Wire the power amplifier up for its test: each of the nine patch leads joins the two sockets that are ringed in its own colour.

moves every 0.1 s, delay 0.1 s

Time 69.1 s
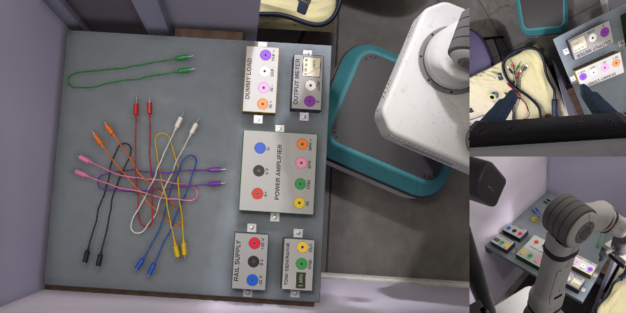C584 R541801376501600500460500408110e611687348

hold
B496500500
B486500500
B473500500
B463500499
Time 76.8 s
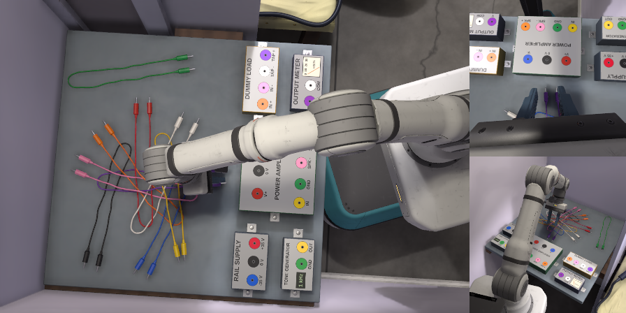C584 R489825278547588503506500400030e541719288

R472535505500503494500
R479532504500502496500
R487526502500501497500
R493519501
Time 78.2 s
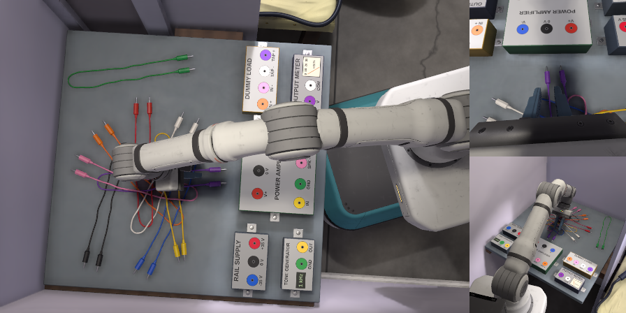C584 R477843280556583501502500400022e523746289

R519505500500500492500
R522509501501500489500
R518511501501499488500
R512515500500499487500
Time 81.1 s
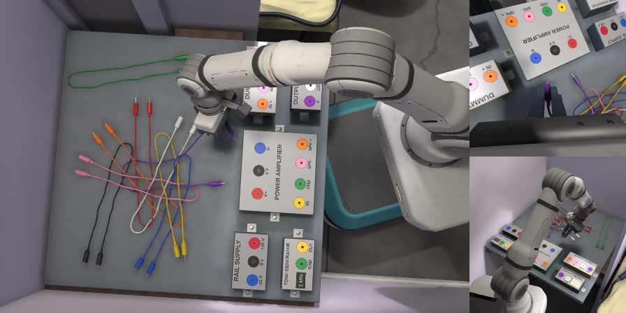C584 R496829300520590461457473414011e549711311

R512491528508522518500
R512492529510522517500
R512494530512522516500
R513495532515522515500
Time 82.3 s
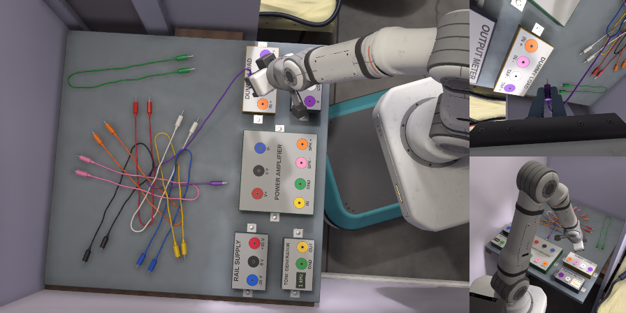C584 R508824330457589514422471445011e581693309

R504501508505504499500
R503501507505504500500
R503501507505504501500
R505501511507505501500
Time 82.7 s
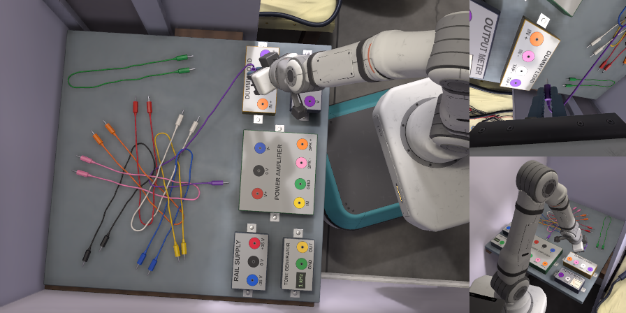C584 R510825334458588523419475448011e580693309

R510505522514510499500
R514510532520514497500
R515517532519513494500
R513521527515511493500
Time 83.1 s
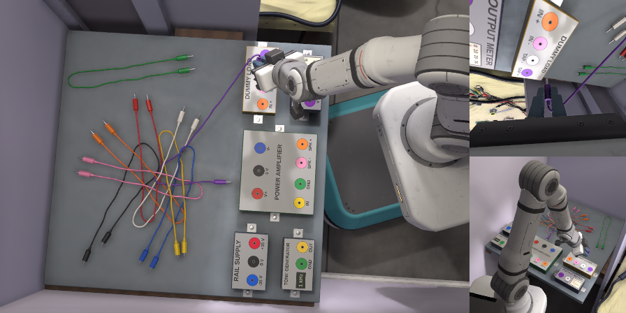C584 R514827343464582544412485455011e574695308

R509521518508507494500
R504518508503503495500
R502510503
hold
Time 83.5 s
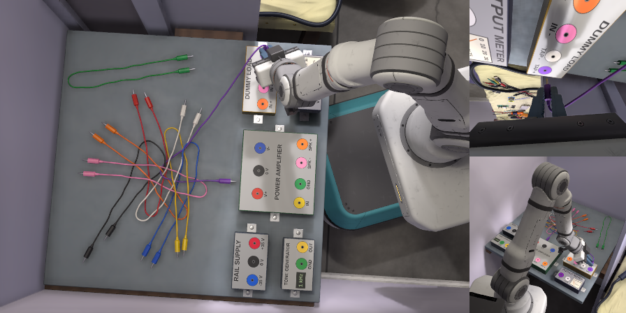C584 R518835351476577559407499464011e561702310

hold
hold
R500503498
R501506497500500501500
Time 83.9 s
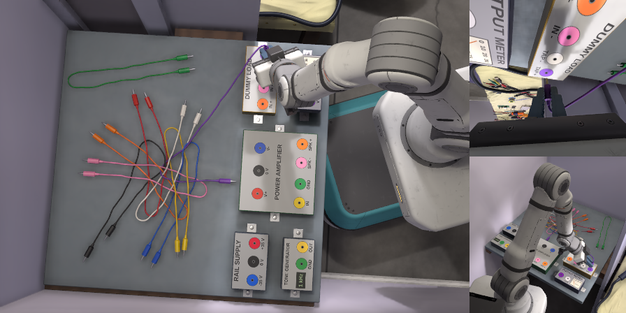C584 R518836351477577559407500464011e561703310

R501506498
R501505499
R501505500
R500504500
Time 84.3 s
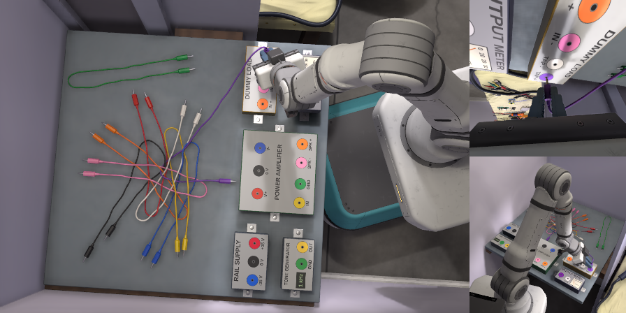C584 R518839350476577559407499464011e558704310

R500502500
hold
hold
R500503500
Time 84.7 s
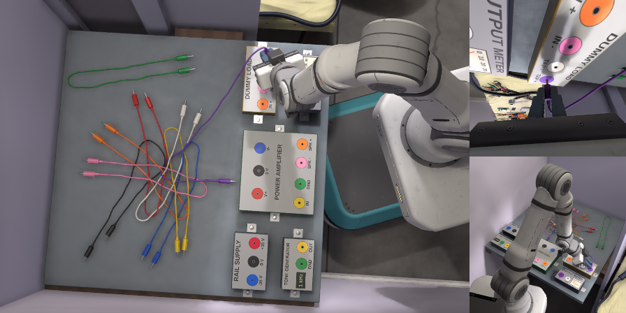C584 R518840350476577559407499464011e557705311

R500507500
R500509500499500500500
R499510499
R499511499
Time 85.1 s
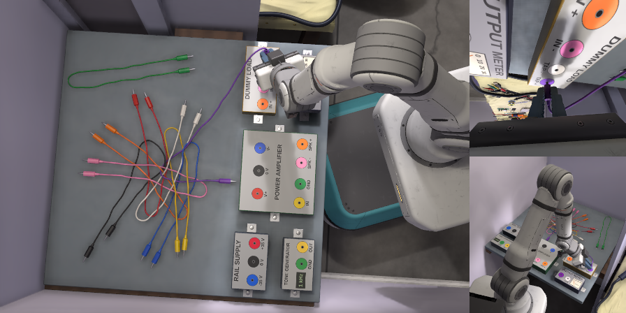C584 R518841350476577559407499464011e555706311

R499513500
R499511500
hold
R500504499
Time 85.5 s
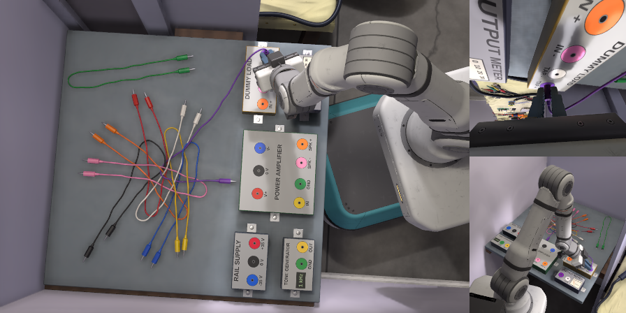C584 R518843350476576560407499464011e553708311

R500499499
R500498499
hold
hold
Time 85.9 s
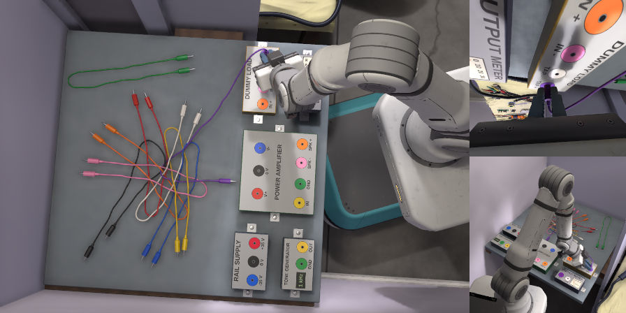C584 R518843350476577559407499464011e554707311

R500500500500500500500
hold
hold
hold
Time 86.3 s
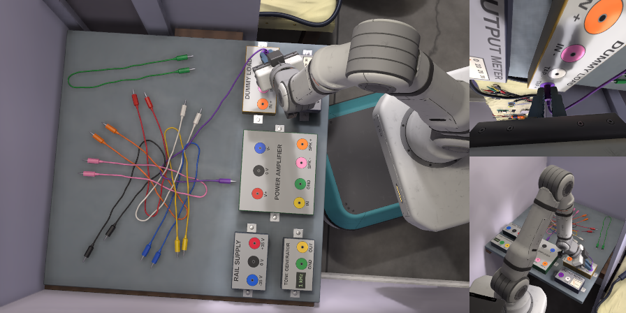C584 R518843350476577559407499464011e554707311

R500500500500500500510
hold
hold
hold
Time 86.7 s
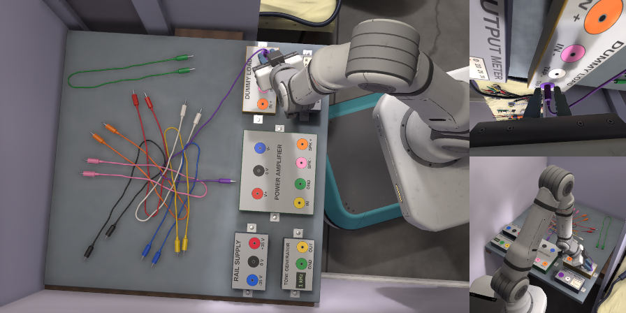C584 R518843350476577559407499464021e554707311

R501497498
R502492495
R503486491
R505482487
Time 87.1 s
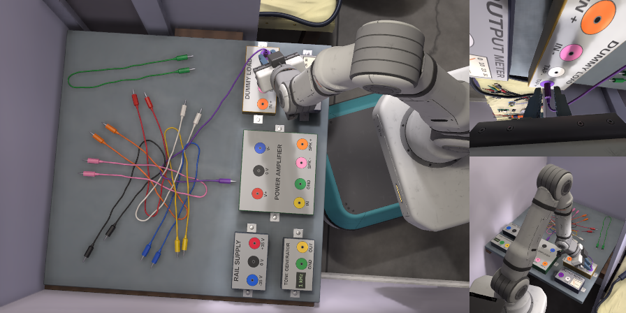C584 R519841349476577559407499464021e556706310

R503476485500499502500
R497469486500498505500
R489464486499493507500
R481463482495484507500
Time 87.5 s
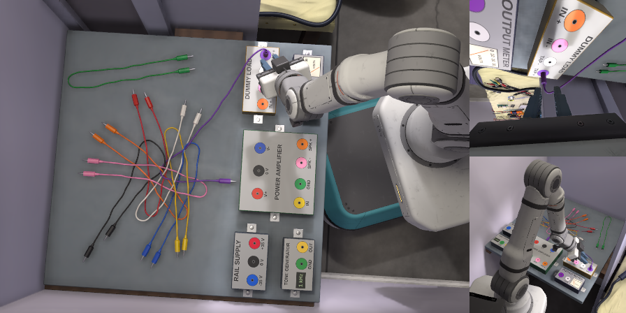C584 R519829343471576558408495461021e566699305

R477467478493477505500
R477476477492473502500
R478485478493471498500
R480491480495471494500
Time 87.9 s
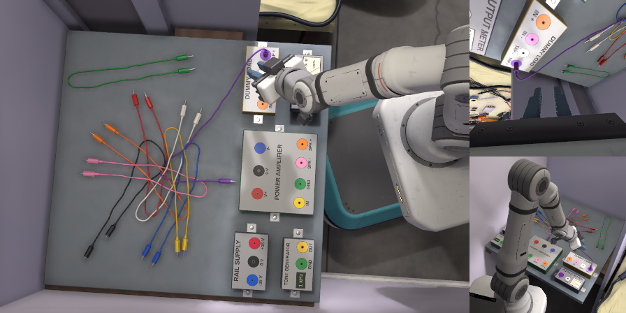C584 R509817333451579536427485433021e583691304

R481494482497471493500
R480497483498471492500
R481500484500472490500
R483501485501472489500
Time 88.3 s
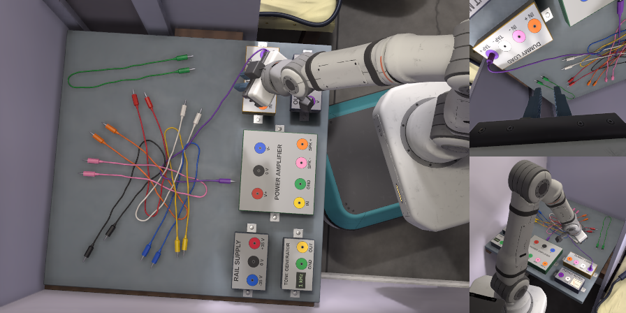C584 R501816326450586511460488409021e586691306

R484501485502473489500
R484502486504473489500
R484504487505473488500
R485505488506474487500
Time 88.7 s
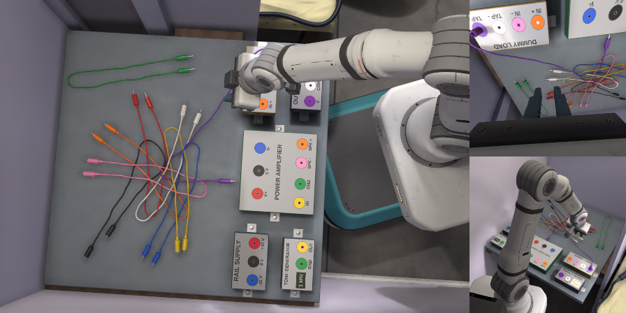C584 R494816320464593497498496400021e579693308

R485506489507474487500
R485507488508474487500
R485508489509475487500
R486508489511476487500
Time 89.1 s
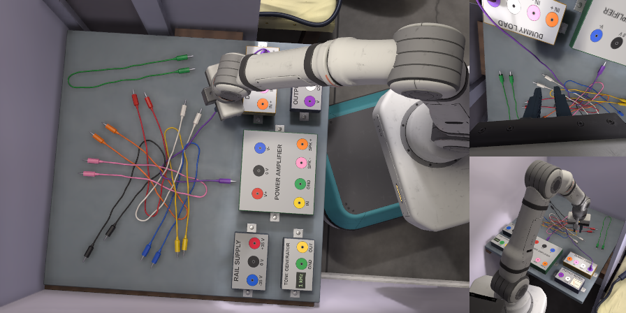C584 R488819315484599498536504407021e567698307

R486509489512477487500
R485510489513477486500
R485512490513478486500
R485513490514479486500
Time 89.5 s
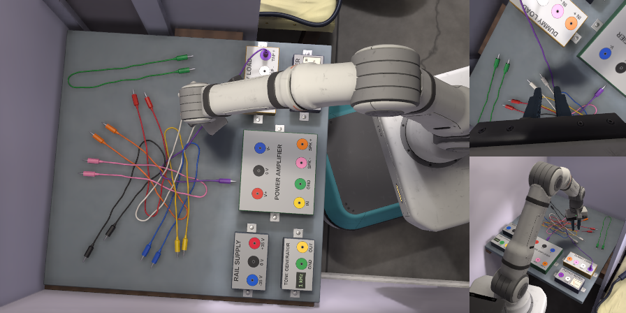C584 R481823310503599514567508426021e554706302

R485515490516479486500
R485519489517480485500
R486523489516482486500
R487527491514486488500
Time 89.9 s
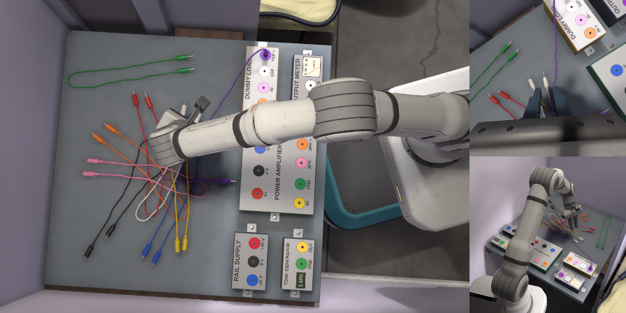C584 R475830306516591539587505452021e541719293

R490527493510490491500
R494525496506495495500
R498518498502498498500
hold
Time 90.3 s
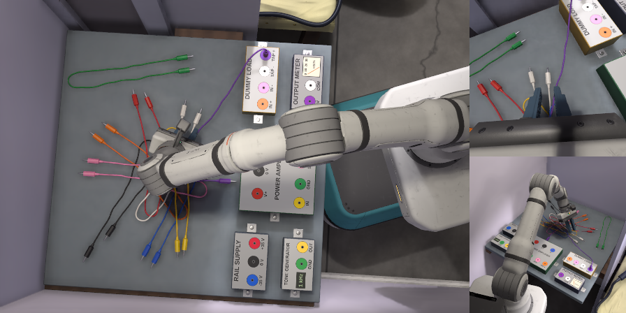C584 R471841303520583553593500463021e531733285

hold
R500500500500500500500
hold
hold
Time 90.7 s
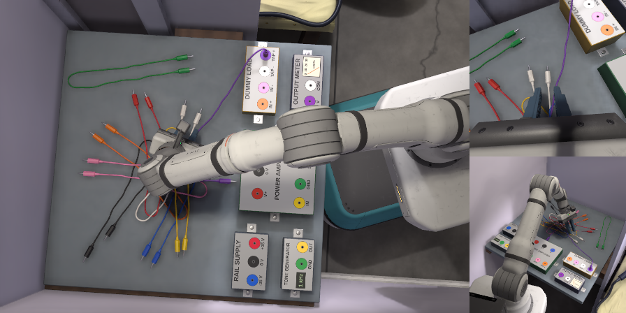C584 R471843303521582553593500464021e530735285

hold
R504501510504500498500
R508505518508501497500
R509509520511501496500
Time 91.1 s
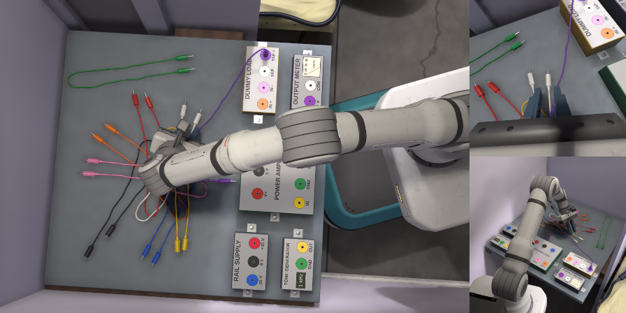C584 R472843306522580556593500464021e530736285

R507512517513501495500
R505514511513501494500
R503515505511501495500
R501514502507500497500
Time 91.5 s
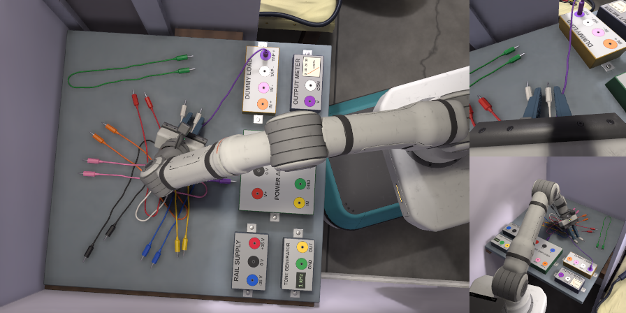C584 R475848312529567568593499462021e525744284

R500513501
R500509500
R500505500
hold
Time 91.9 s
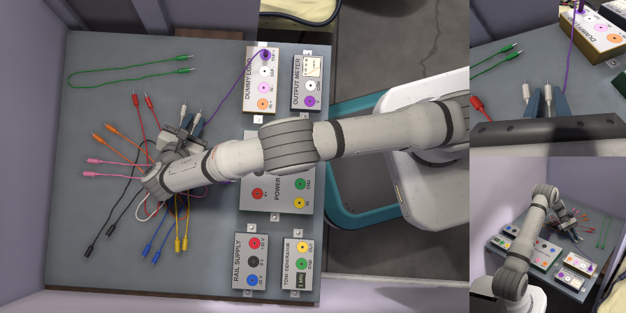C584 R475853312529564571593500462021e523750282

hold
R500500500500500500479
hold
hold
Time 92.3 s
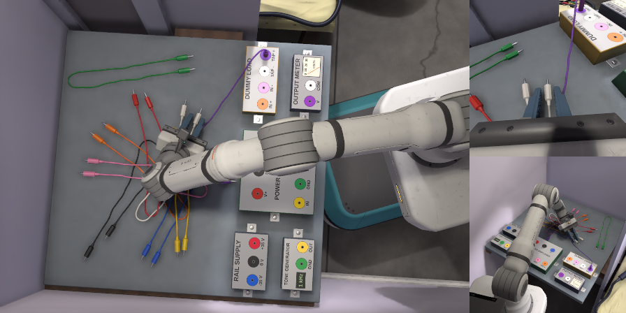C584 R475854312529564571593500462019e523751282

hold
hold
hold
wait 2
R501489501500500501500
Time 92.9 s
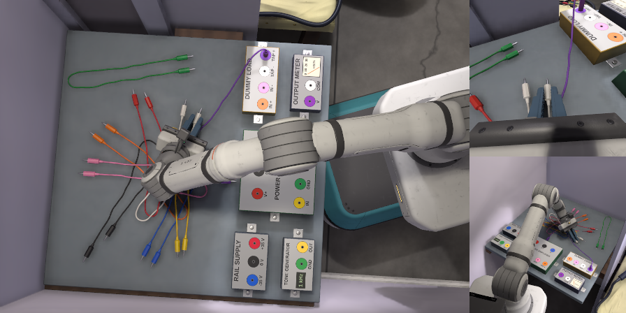C584 R475854312529564571593500462011e523751282

R502478502499500503500
R504466504498499506500
R507460507497498509500
R512456510495497514500
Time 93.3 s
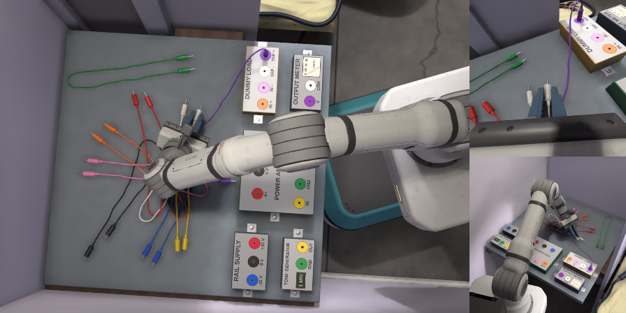C584 R476843313524567570593505463011e526742284

R518457513492495519500
R522462516488495522500
R524469516485496523500
R524477516483498523500
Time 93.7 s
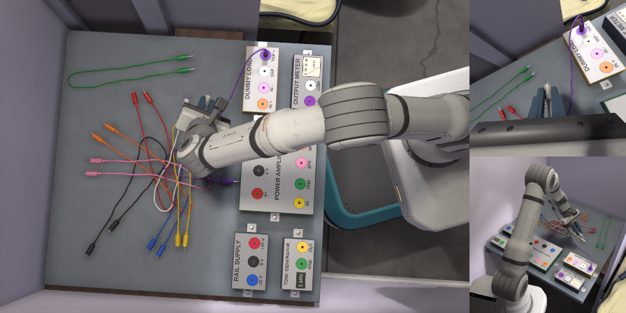C584 R484826319499580560591527467011e545715290

R524482515482500523500
R524486515481501521500
R524489515480503520500
R524492514479505519500
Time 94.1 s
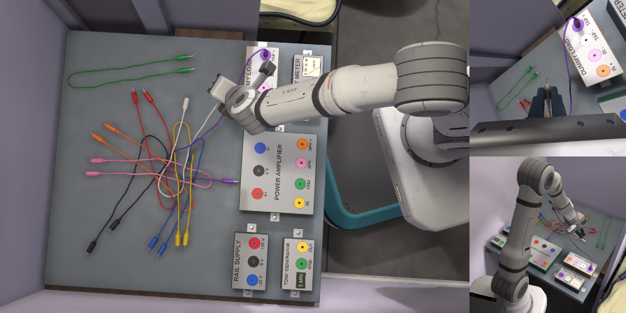C584 R494819326471588537579544457011e568698300

R523494513479505517500
R516497509484504511500
R508500505490503506500
R503501504494503504500
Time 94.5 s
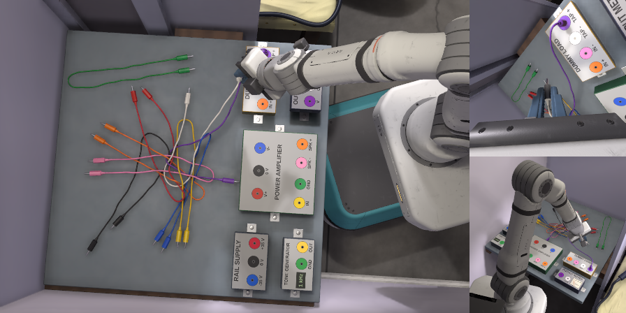C584 R502817330454587517565546440011e583692307

R505501504495502503500
R507500503494502503500
R507500503494502503500
R506500503494502502500
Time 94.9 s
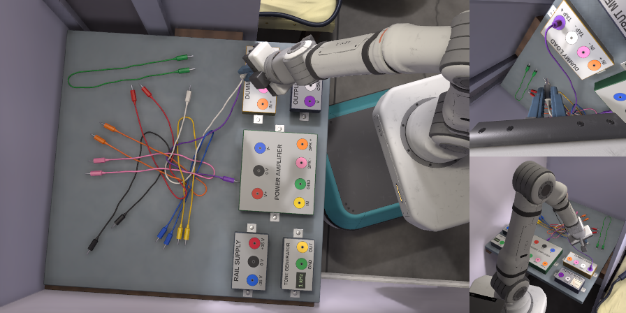C584 R504818332450586511561544434011e584691309

R506500504493502503500
R511502506488504505500
R518506510481508508500
R522512513476510508500
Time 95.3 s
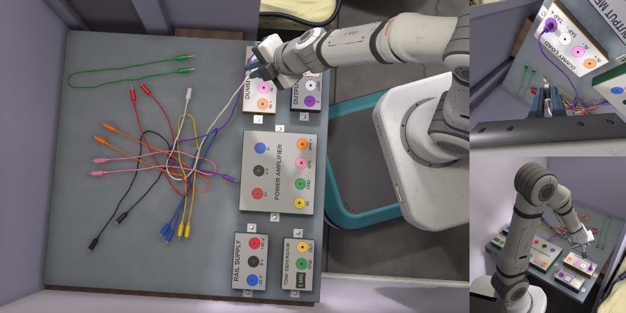C584 R508818334445584501554537424011e586691312

R523517513474511506500
R521524509477510502500
R520528504482508499500
R515527499489505497500
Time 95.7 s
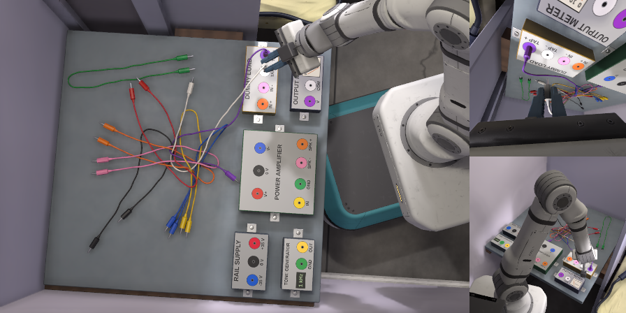C584 R518827338439577482539510409011e582695325

R511522497494502496500
R504517499497501497500
R497513503499500498500
R492506507
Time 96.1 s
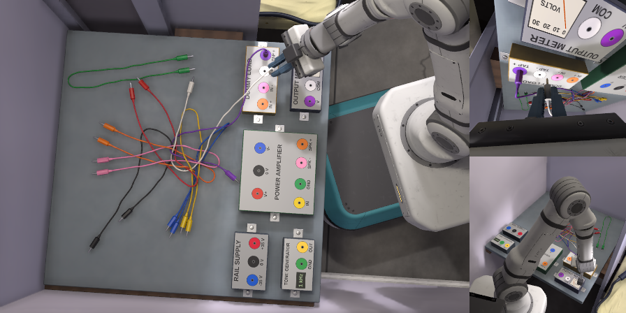C584 R521836338441578477536500407011e576700333

R491499508500500500500
R493496506
hold
hold
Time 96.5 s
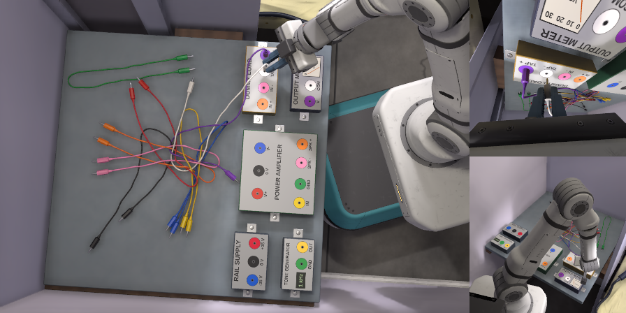C584 R518836340442578477537500407011e574702335

hold
R500504500500500501500
R500507501499500502500
R500508501499500502500
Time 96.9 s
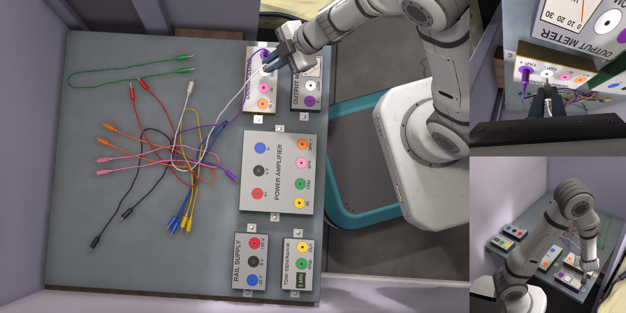C584 R518837340441577477537500407011e574702335

R501506500
R501504499
R500503499
R500502500
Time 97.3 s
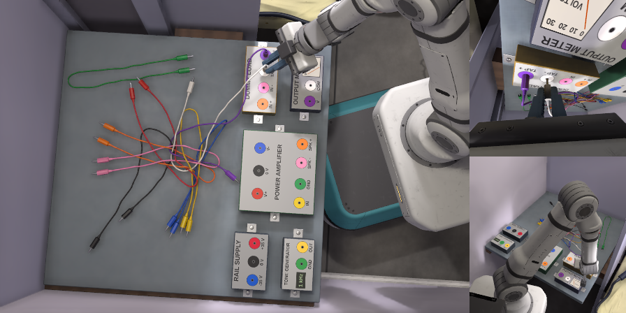C584 R518839340440576477537500407011e571704338

hold
hold
R500500500
hold
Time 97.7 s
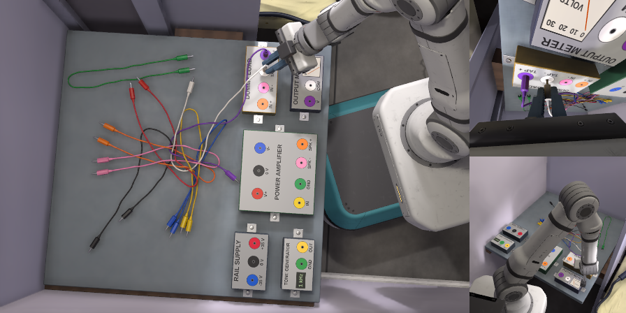C584 R518840340440576476537500407011e571705339

hold
R499501501
hold
R500500500
hold
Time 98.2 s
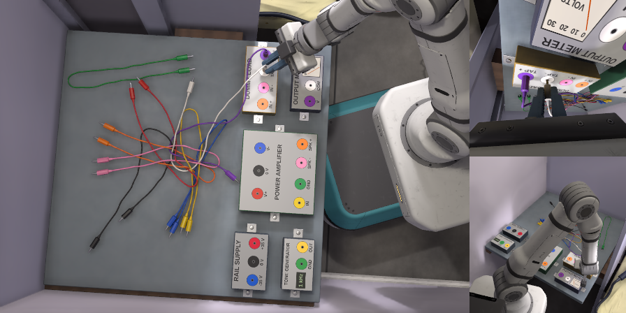C584 R518840340440576476537500407011e571705339

hold
R500503500
R500507501
R500509501
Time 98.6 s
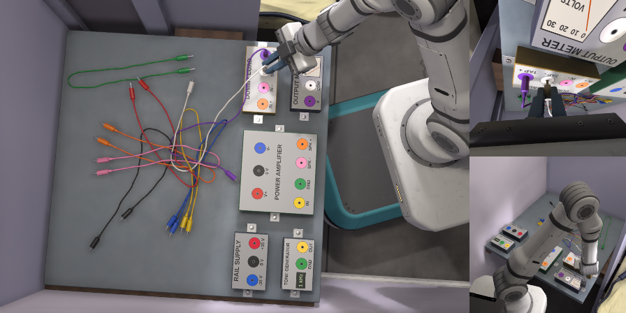C584 R518840340440576476537500407011e571705339

R500510501
R500511501
R500513501
R500511501
